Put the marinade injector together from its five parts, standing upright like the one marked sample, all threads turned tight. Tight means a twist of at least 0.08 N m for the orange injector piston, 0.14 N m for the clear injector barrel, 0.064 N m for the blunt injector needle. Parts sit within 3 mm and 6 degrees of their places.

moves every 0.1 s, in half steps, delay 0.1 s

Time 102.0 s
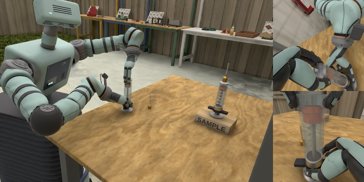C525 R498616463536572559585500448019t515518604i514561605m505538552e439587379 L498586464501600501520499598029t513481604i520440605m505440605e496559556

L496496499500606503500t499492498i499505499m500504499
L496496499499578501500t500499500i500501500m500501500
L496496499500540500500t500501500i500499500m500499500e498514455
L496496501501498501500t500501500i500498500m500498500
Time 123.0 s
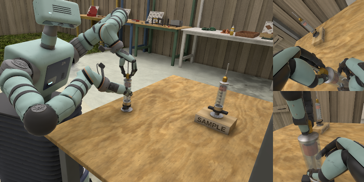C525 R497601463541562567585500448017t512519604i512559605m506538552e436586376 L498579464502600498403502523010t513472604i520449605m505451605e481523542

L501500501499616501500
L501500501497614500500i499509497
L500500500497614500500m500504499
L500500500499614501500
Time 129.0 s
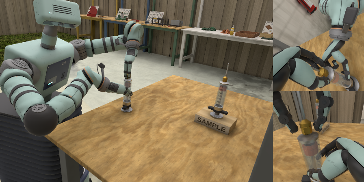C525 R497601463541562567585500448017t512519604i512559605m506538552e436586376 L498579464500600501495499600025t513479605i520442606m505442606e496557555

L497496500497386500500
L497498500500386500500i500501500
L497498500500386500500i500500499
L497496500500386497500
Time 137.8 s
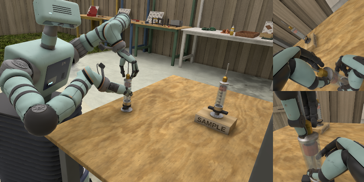C525 R497601463541562567585500448017t513519604i512559605m506538552e437586376 L498579463498600499403499523024t512479605i520442606m505442606e485529546

L499496501503386497500t500492500i500507500m500506500
L499496501501388499500
L499494501501410499500t500493499i500507499m500506499e448486414
L499494501501438499500t500499499i500505499m500506499
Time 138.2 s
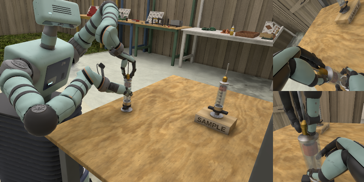C525 R497601463541561567585500448017t513519604i512560605m506538552e437586376 L498579463499600499418499443013t512473605i520448606m505447606e470515524

L499496501500468497500t501497499i500503499m500501499
L497496503500490497500t502492498i499504499m500503499
L497496503500498500500t502486496i498506498m500504498
Lt502486496i498507498m499506498
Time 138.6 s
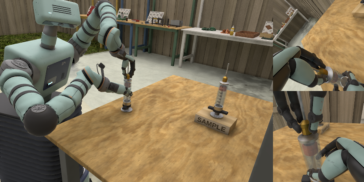C525 R497601463541561567585500448017t513519604i512559605m506538552e437586376 L498579463500600500432500427011t512472605i521449606m506449605e465515516

L500496503
L500496503500516500500i499508497
L499496504500536500500
L499496504500564500500t502487496
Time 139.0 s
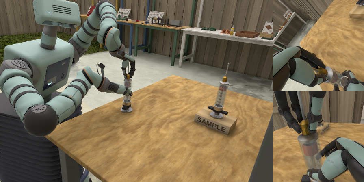C525 R497601463541561567585500448017t513519604i512559605m506538552e437586376 L498579463500600500426500433009t512472605i521450606m505449605e465515517

L500496503500594500500e568530585
L499496501499610501500t502485495i498507498m500505497
L500496503499614501500
L499496504497614500500
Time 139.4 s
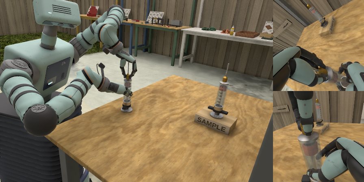C525 R497601463541562567585500448017t513519604i512560605m506538552e437586376 L498579463499600501400499498009t512471605i521450605m504449605e477520534

L497496503497614500500
L499496501500614500500
L500496503500612500500
L500496503499612501500
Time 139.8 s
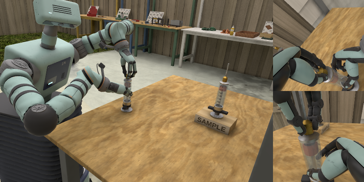C525 R497601463541562567585500448017t513519604i512559605m506538552e436586376 L497580463500600501434499575009t513471605i521450606m504449605e490538553

L500496500499614501500
L500496500499614501500t501487495i498508497
L499496499500614503500
L497496500500616503500
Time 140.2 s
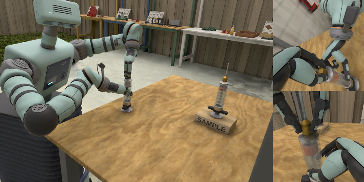C525 R497601463541562567585500448017t513519604i512559605m506538552e437586376 L498580464501600501513499599009t513471604i520450606m504449605e496555556

L496496499500614503500t500489496i499507497m500505498
L496496499499590501500t500495499i499503499m500502499
L496496499499560501500t501500500i500499500m500499500
L497494500501518501500t500501500i500498500
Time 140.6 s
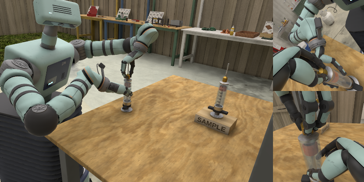C525 R497601463541562567585500448017t513519604i512559605m506538552e437586376 L498580464500600500576500565010t512472605i520449605m504449605e497561542

L497496500501478501500t500501500i500498500m500498500
L497496503500444500500t500502500i500498500m500497500
L497498503500418500500t500504499i500495500m500495500
L499498501500406500500t500506499i500495500m500495500
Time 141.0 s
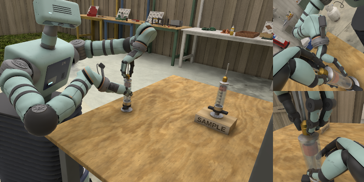C525 R497601463541562567585500448017t513519604i512559605m506538552e437586376 L498579464500600501558499581016t513475605i520447606m504446605e497561545

L499496501500406500500t500504500m501497500
L497496500499406499500
L497496500499404499500t500498500i500503500m501501500e487458527
L497496500497404500500t500494500i500506500m500504500
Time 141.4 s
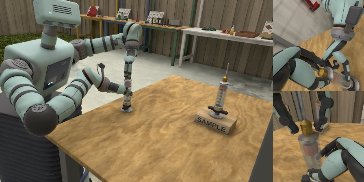C525 R497601463541562567585500448017t513519604i512560605m506538552e436586376 L498580464500600501490499600024t512479605i520442606m505442605e495554557

L497496500497408500500
L497496500500424500500t500495500i499506500m500504500
Rt501532487 L499496501500444500500t500496500i499506500m500504500
L499496501499468499500t500501500m500504500
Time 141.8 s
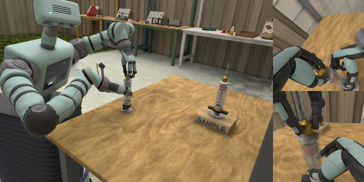C525 R497601463541562567585500448017t513519604i512560605m506538552e437586376 L498579464499600500437500578014t512474605i520448606m505446605e492542556

Li500501499m500505500
Lt501497499i500504499m500501500
Lt502490498i499505499m500501499
Lt502486496i499507498m500502498
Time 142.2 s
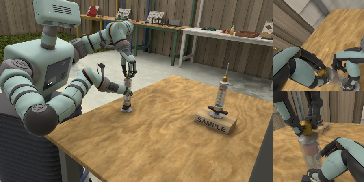C525 R497601463541562567585500448017t512519604i512559605m506538552e437586376 L498579464500600499427501568012t512475605i520451606m505449606e490539554

Lt502488497m500503498
Lm500504498
L497496500
Li498507498
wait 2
L499496501501518501500t502488496i498508497m500505498
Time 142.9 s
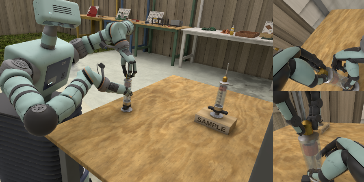C525 R497601463541562567585500448017t512519604i512560605m506538552e437586376 L498579463500600499427500568010t512473604i521451606m505449605e490539554

L499496501501540501500t502485496i498509497m499506498
L499496501500564500500t502485495
L499496501500584500500t502484494i498510496
L499498501500594500500t502482494i498511496m500507497
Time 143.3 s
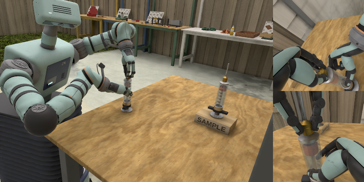C525 R497601463541562567585500448017t512519604i512560605m506538552e437586376 L497579463499600501457499590009t513472605i521451606m505450605e493545557

L499498501499596499500t502481492i497512495m500508496
L500496500499594501500t502480492
L499496499500596500500
L497496500500596500500
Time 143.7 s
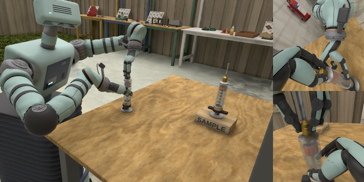C525 R498601463541562567585500448017t512519604i512560605m506538552e437586376 L498579464500600500527500596009t513472604i520451606m505450605e496558555

L497496500500592500500t501485495i498509497m500506497
L497496500500574500500t500495499i500503499m500502499
L497496500501548499500t500501500i500499500m500499500
L497496500501508499500t500501500i500499500m500499500
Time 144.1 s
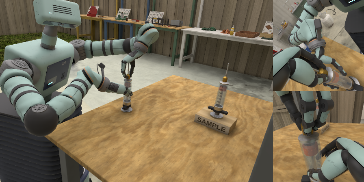C525 R497601463541562567585500448017t512519604i512560605m506538552e437586376 L498579464499600499578501563010t512473605i521451606m505449605e497562542

L497496500501470499500t500501500i499498500m500498500
L497498503501432499500t500502500i500498500m500497500
L497498503500406500500t500505499i500493499m500494500
L499496501500396500500t500506499i500492499
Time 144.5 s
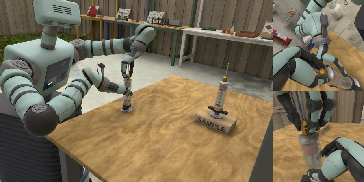C525 R497601463541561567585500448017t512519604i512560605m506538552e437586376 L498579463500600500561499579015t512475605i520448606m505447605e497561546

L499496501500392500500t500504499i500494499
L497498500500392500500t500501500i500498500m501499500
L497496500497394500500e483444514
L497496500499394499500
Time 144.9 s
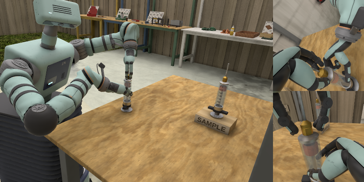C525 R497601463541562567585500448017t512519604i512560605m506538552e437586376 L498580464499600501475499597025t512480604i520441605m505442605e495552557

L497498500499394499500t500498500i500502500m500502500
L497496500499392499500t500495500i500505500m500505500
L499494499501396499500i500505500
L500494500501420499500i500505500m500505500
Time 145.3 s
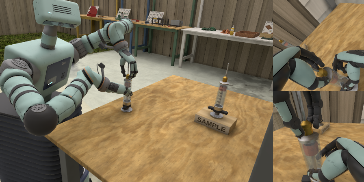C525 R497601463541561567585500448017t512519604i512560605m506538552e436586376 L498580463499600500413499549019t512477604i520445605m505445605e489536552

L499496501500446497500t500497500i500505500m500505500
L500496503500472497500t500499500i500505500m500505500
Lt500502500i500506500m500500499
L499498501i500506500m500499500
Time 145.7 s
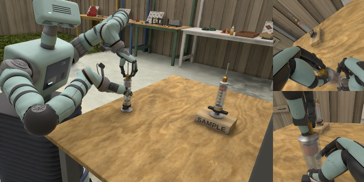C525 R497601463541561567585500448017t512519604i512560605m506538552e437586376 L498579463500600499401500517013t512475604i521450606m506449606e483526542

Lt501494499i499502499m500503499
Rt503533486 L497498503501502499500t502487497i498504498m499507498
L499498501500518500500t501489498
L499496501500538500500t501489497i499506497
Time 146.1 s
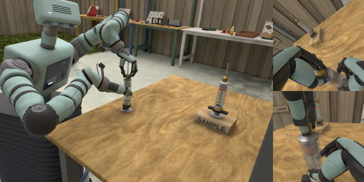C525 R497601463541561567585500448017t512519604i512560605m506538552e437586376 L498579463500600500402500519011t513474604i520452606m505450605e483525542

L499496501500564500500t501488496i499507497m500507497
L497498503501586501500t501487496
L497496503500594500500t501485495i498508497m500508496
L499496501499596501500t501484494i498509496m500509496
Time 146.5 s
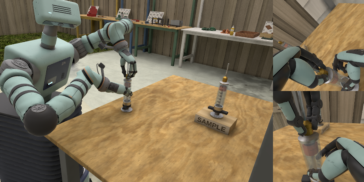C525 R497601463541562567585500448017t512519604i512560605m506538552e436586376 L497580463500600501425499566010t513473604i521452605m505450605e489536551

L500496500499596501500t501482493i498510496m500510495
L500496500499596501500
L499496501499596501500
L497496500499596501500i497509497
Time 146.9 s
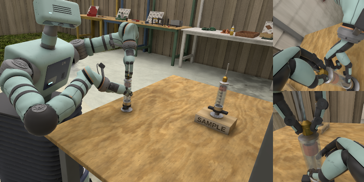C525 R497601463541562567585500448017t512519604i512560605m506538552e437586376 L498580463500600501489499599009t513473604i521453605m506451605e495552558

L497496500500588500500
L497496500500576500500
L497496500500562500500t497482493i498510496m499509496
L496496501500550500500t495488496i499507497m499506498
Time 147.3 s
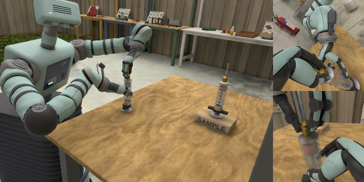C525 R497601463541562567585500448017t513519604i512560605m506538552e437586376 L498580463499600500549500587009t516473604i520452605m506452605e497561550

L497496503501536499500t494487496i498508497
L499496501501526499500t494485495m499506497
Lt494483493i498509496m500508496
Lt496486495i499507497m500506497
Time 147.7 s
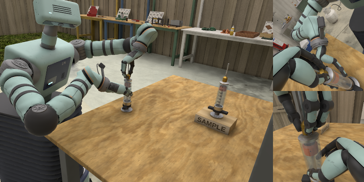C525 R497601463541562567585499448017t513519604i512560605m506538552e437586376 L498580463500600500569500572009t516473604i520452605m505452605e497562543

L499496501500496500500t498496499i500502499m500502499
L499496501500490500500t500501500i500499500m500499500
L497496503500482500500t500502500i500498500m500499500
L496496501500480500500t499502500i499498500m500498500
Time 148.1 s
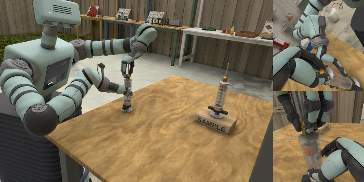C525 R497601463541562567585500448017t513519604i512560605m506538552e437586376 L498579463500600500565500576011t517474604i521451605m505451605e497561544

L497496500500488500500t499502500i499497500m500498500
L499498501t499505500i500493500m500493500
L499498501t497508500i500492500m500492500
Lt497505500
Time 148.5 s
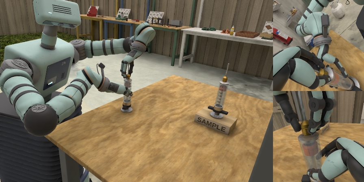C525 R497601463541562567585500448017t513519604i512560605m506538552e436586376 L497579463499600500559500581020t516478604i520446605m505446605e497561546

Lt497501500m501497500
L499498501500498500500
L499498501500482500500
L499496501500462500500
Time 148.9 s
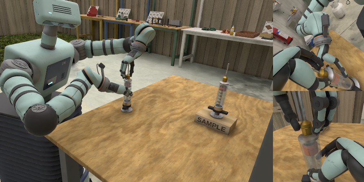C525 R497601463541562567585500448017t513519604i512560605m506538552e437586376 L498580463499600500557500582027t513481604i520441605m506441605e497561546

L499496501501430499500
L499498501501400499500
L499496501499388499500
L499496501499388499500t500497500i500501500m500503500
